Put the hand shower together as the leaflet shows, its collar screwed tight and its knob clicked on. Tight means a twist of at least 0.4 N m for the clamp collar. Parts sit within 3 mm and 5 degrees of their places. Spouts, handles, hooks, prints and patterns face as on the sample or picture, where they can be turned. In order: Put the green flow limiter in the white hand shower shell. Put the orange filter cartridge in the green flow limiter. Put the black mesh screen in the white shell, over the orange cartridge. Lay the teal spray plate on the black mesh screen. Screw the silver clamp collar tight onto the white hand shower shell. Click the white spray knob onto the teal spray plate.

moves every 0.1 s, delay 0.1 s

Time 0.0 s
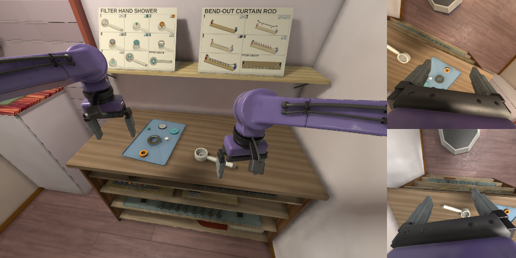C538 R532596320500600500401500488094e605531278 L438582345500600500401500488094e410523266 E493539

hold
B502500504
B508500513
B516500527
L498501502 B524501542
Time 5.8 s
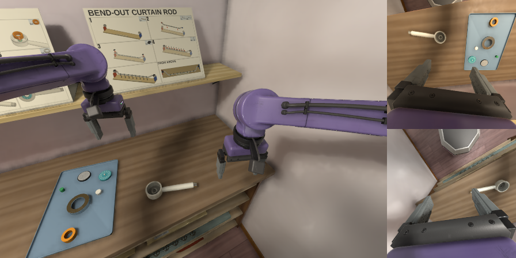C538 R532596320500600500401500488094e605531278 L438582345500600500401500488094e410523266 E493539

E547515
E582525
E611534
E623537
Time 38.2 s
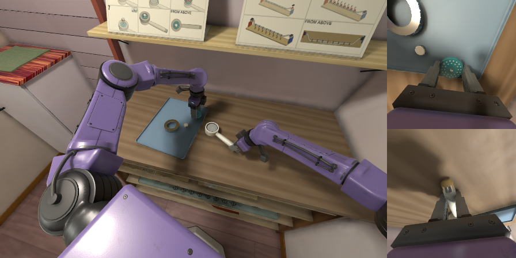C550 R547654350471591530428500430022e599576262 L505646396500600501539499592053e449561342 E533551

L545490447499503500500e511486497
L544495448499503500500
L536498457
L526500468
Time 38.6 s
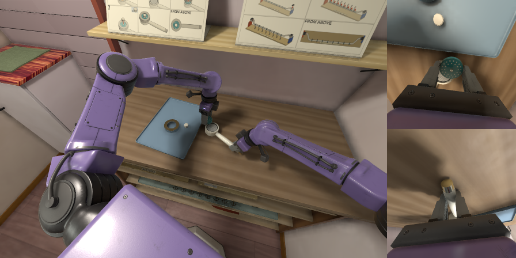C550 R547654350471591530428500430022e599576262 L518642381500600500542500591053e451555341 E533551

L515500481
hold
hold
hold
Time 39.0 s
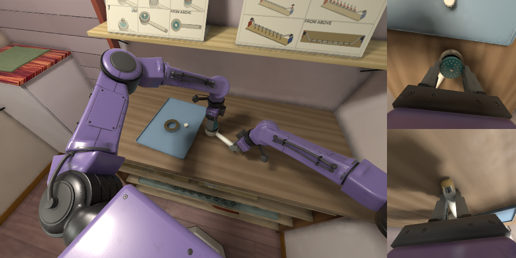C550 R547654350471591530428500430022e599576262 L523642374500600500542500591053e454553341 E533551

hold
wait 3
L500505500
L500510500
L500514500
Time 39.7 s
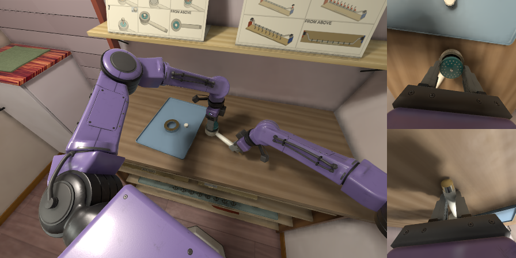C550 R547654350471591531428500430022e599576262 L523643374500600500542500591053e454553341 E533551

L500513500
L500509500
L500505500
hold
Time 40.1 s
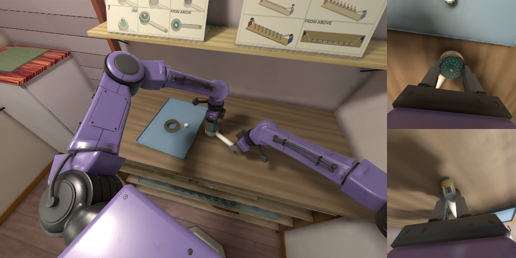C550 R547654350471591530428500430022e599576262 L523646374500600500542500591053e455555341 E533551

hold
hold
hold
L500500500500500500516
hold
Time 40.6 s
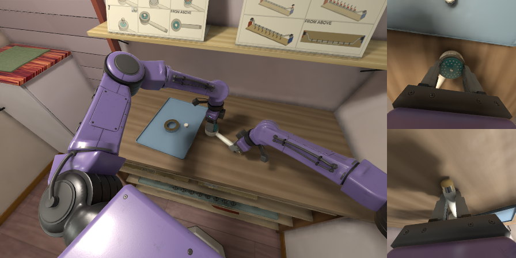C550 R547654350470591530428500430022e599576262 L523647374500600500542500591059e455555341 E533551

hold
hold
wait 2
L500494500
L498488501
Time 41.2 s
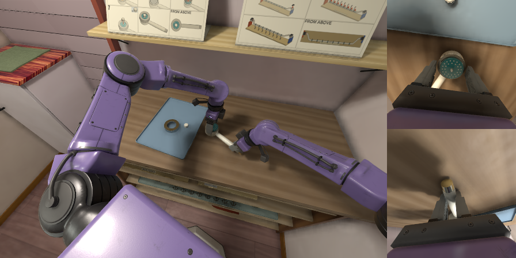C550 R547654350471591530428500430022e599576262 L523646374500600500542500591069e455555341 E533551

L486486502500495500500
L471488504500490500500e472493498
L453495506500484500500
L441501508500480500524
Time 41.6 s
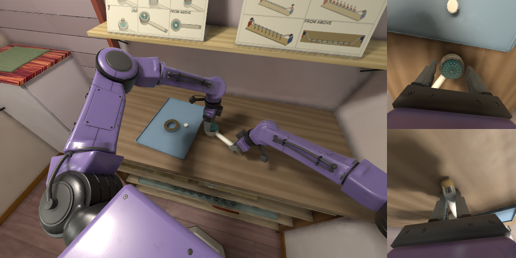C550 R547654350471591531428500430022e598576262 L516642375500600500535500594069e448552341 E533551

L434505509500478500500
L433507509499477500500
L432508508499477500500e448505488
L433508508499477501500e448508485
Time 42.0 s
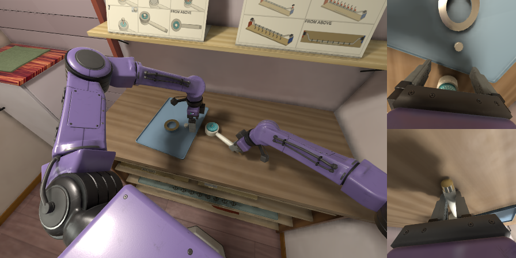C550 R547654350471591531428500430022e599576262 L499644377501600500514500599093e436552338 E533551

L435507508500478501500
L440507508500480501500
L452505506500484501500
L466504504500488500500
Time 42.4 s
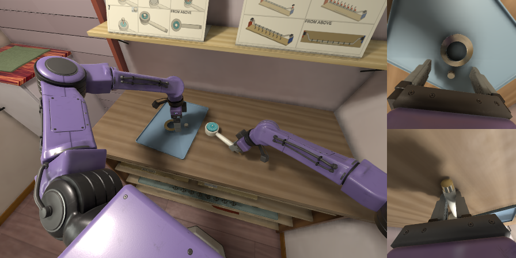C550 R547654350471591531428500430022e599576262 L479646380500600500491500600093e421554334 E533551

L481502502
L491501501
L497501500500499501500
hold
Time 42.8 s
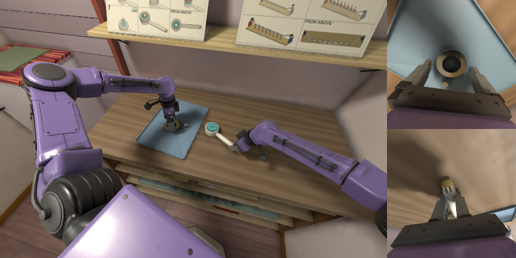C550 R547654350471591530428500430022e599576262 L472647380501600500483500599093e414556331 E533551

hold
hold
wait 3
L500506500
L500512500
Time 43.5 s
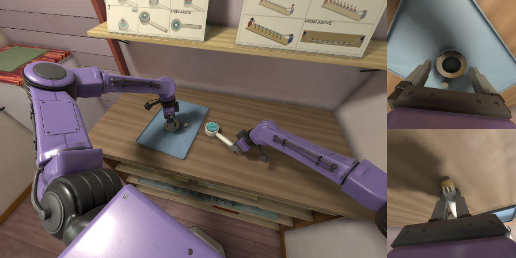C550 R547654350471591530428500430022e599576262 L472647380500600500483500599093e415556331 E533551

L500518500
L500519501
L500515501
hold
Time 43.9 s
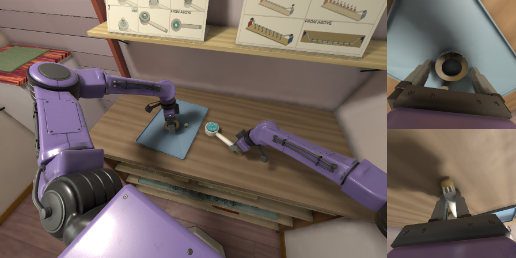C550 R547654350471591531428500430022e599576262 L472651380500600500483500599093e416557332 E533551

hold
L500500500500500500472
hold
L500500500
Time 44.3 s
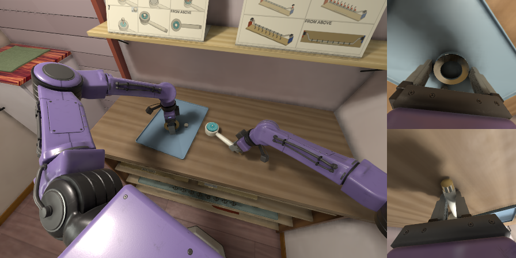C550 R547654350471591530428500430022e599576262 L472653380500600500483500599076e417557332 E533551

hold
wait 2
L500493500
L501484500e493500496
L502469500
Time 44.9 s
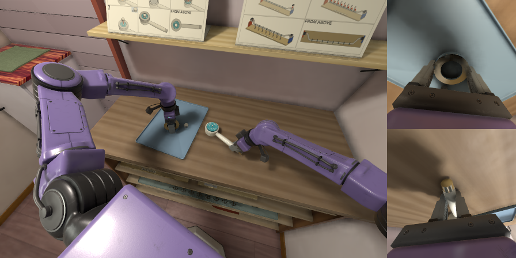C550 R547654350471591530428500430022e599576262 L472653380500600500483500599076e417557332 E533551

L506459499500499500500
L519461497500493500500
L535472495499486500500
L550485494499480500500
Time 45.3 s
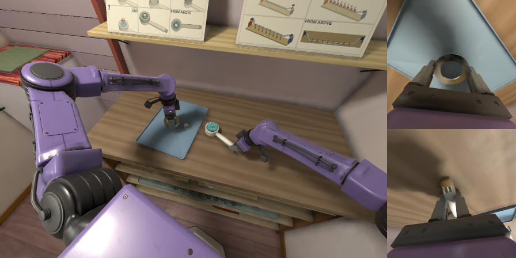C550 R547654350471591530428500430022e599576262 L474643380500600501481500598076e414555330 E533551

L559494493500477500500
L564498492500476500500e554483515
L565500492500475499500
L565500491500475499500
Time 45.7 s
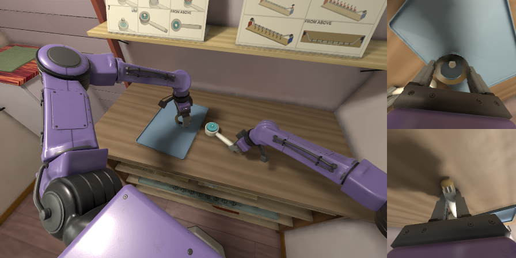C550 R547654350471591530428500430022e599576262 L492639378499600500457500590076e433547336 E533551

L565501492500475499500
L564500492500476499500
L559501492500477499500e553498502
L548500494500481499500e542501500
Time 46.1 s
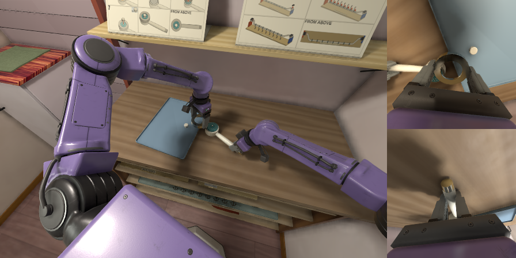C550 R547654350471591530428500430022e599576262 L512639376500600500434500575076e451544338 E533551

L535500495500483500500e530502499
L520500497500469500500
L510499499501451500500
L503500500501434500500
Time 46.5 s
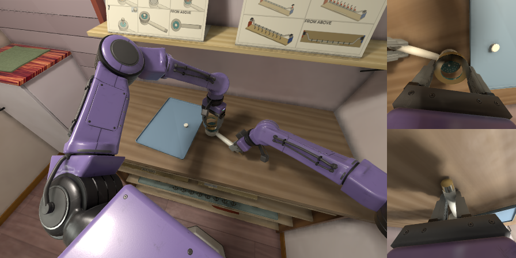C550 R547654350471591530428500430022e599576262 L523639374500600500421500561076e459544337 E533551

L501499501501426500500e519482488
L500500500500423499500
L500500501500423499500
L499500500500423499500
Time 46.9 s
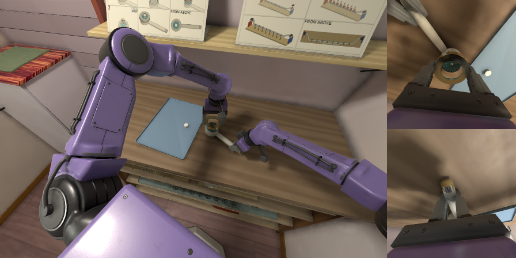C550 R547654350471591530428500430022e599576262 L524639374500600500400500493076e465539334 E533551

L500500501500423500500e524487484
L500500500500422500500
L500500500500422500500
L500500501500422500500e525492483
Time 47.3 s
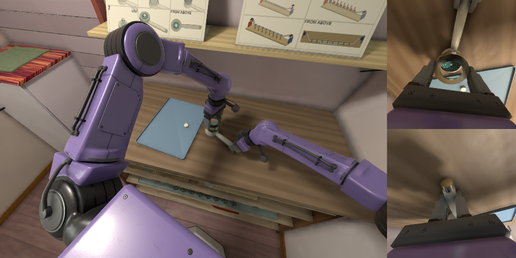C550 R547654350471591530428500430022e599576262 L523639374500600500438500421076e472535329 E533551

L500499501500426500500
L500499501500446500500
L500500500500469500500
L500500500
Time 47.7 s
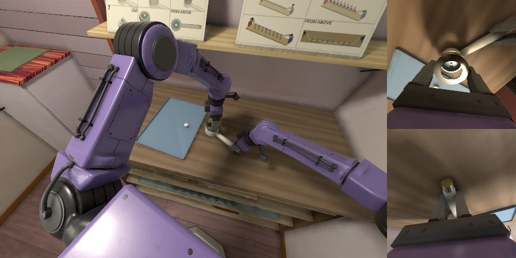C550 R547654350471591530428500430022e599576262 L523639374500600500513500401076e480532324 E533551

L500500500500496500500
hold
hold
hold
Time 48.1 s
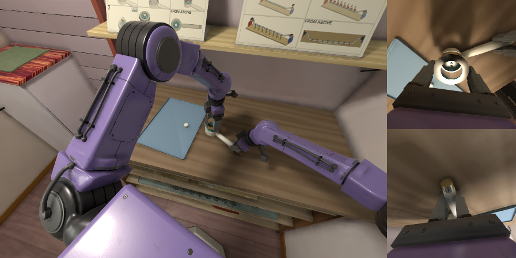C550 R547654350471591531428500430022e599576262 L523639374500600500524500403076e481532323 E533551

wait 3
L500506500e506503499
L500512500e510505499
L500518500e514509499
L500520501
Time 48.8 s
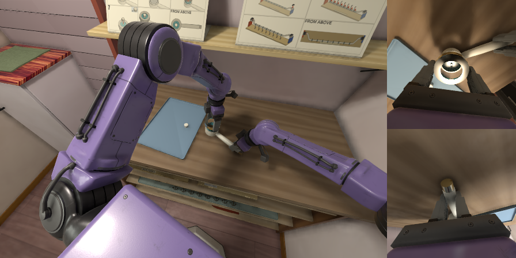C550 R547654350471591531428500430022e599576262 L524640374500600500524500403076e482533323 E533551

L500519500
L500515500
L500510500
hold
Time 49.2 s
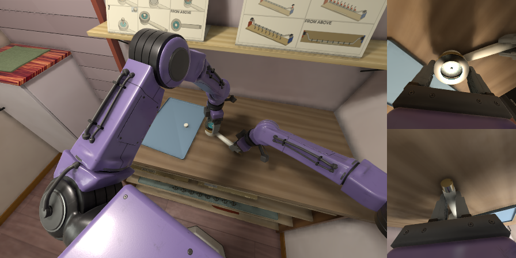C550 R547654350471591530428500430022e599576262 L523646374500600500524500403076e485536323 E533551

hold
hold
hold
L500503501500523500500
L500503500500546500500
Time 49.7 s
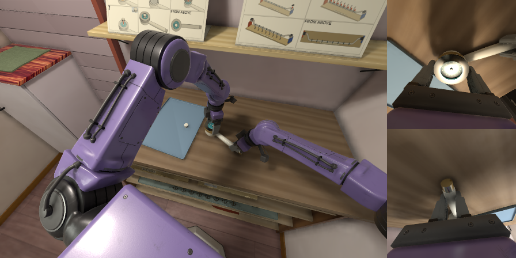C550 R547654350471591530428500431022e599576262 L524646374500600500524500403076e486536324 E533551

L500503500500567500500
L500503500500575500500e476506517
L500503500500578500500
L500503501500578500500
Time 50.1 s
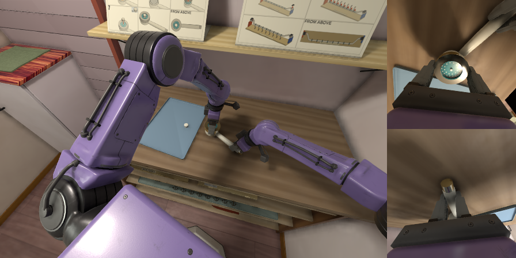C550 R547654350471591530428500431022e599576262 L524646374500600500469500405076e481537327 E533551

L500503501500579500500e473512518
L500503501499579500500
L500503501499579500500
L499503501499579500500
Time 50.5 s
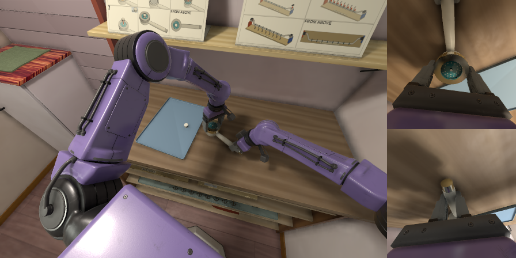C550 R547654350470591530428500431022e599576262 L524646374500600501409500459076e473539332 E533551

L499503500499578500500e474518516
L500503500499578500500
L500503500499578500500
L500503501499579500500
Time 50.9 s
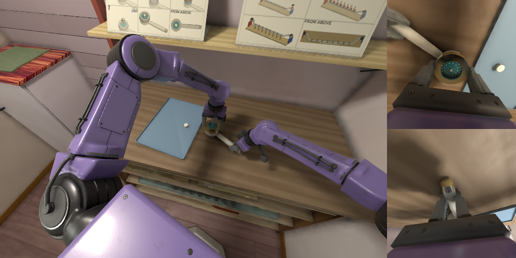C550 R547654350470591530428500431022e599576262 L524646374500600501409499540076e466544336 E533551

L499503501499579500500e480522511
L499503500499579500500
L499503500500579500500
L499503500500579501500e484521508
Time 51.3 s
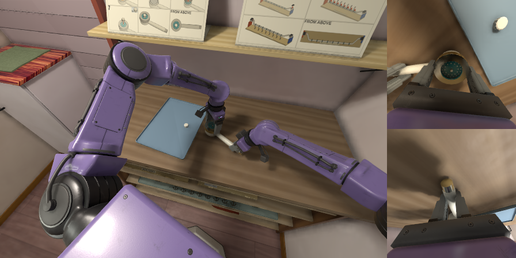C550 R547654350471591530428500431022e599576262 L524646374500600500469500595076e460550339 E533551

L499503501500579501500
L500503501500579501500
L500503501500579501500e489520505
L499502501500579501500
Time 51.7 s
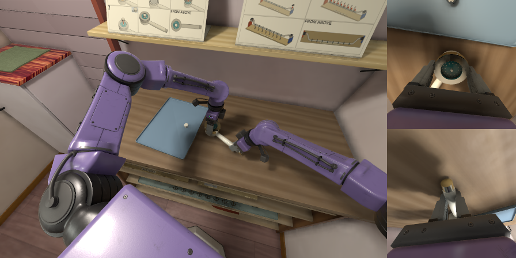C550 R547654350471591530428500431022e599576262 L524647374500600500550500587076e455555341 E533551

L499502501500579501500
L499502501500578501500e491517503
L499502501500579501500
L499502500501579501500
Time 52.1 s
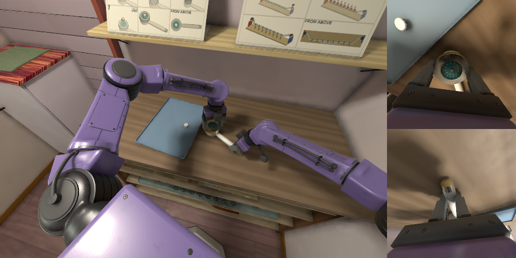C550 R547654350471591530428500431022e599576262 L524646374501600500598500521076e452560343 E533551

L499502501501579501500e493516502
L500502501501579501500
L500502501501578501500
L500502501501575501500e495516501
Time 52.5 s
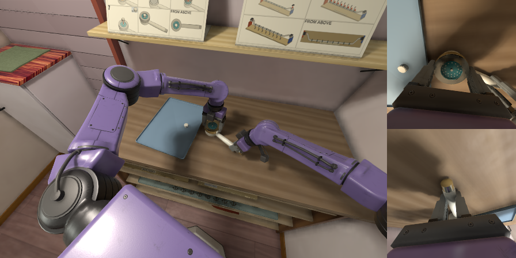C550 R547654350471591530428500431022e599576262 L524647374501600500581499441076e450565343 E533551

L499502501501555501500
L499502501501533501500
hold
hold
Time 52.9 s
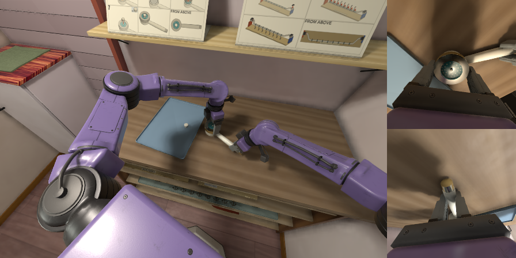C550 R547654350471591530428500431022e599576262 L524647374501600500527500404076e449569344 E533551

hold
hold
L500502501500500501512
hold
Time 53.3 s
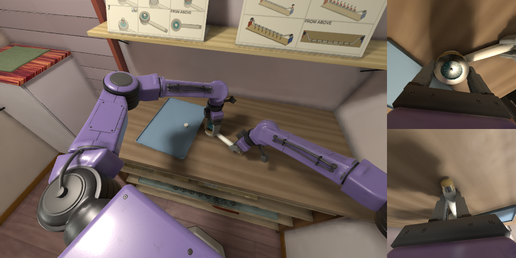C550 R547654350471591530428500431022e599576262 L524647374501600500524500403076e449569344 E533551

hold
hold
L500500500501488500500
L500500500501465500500
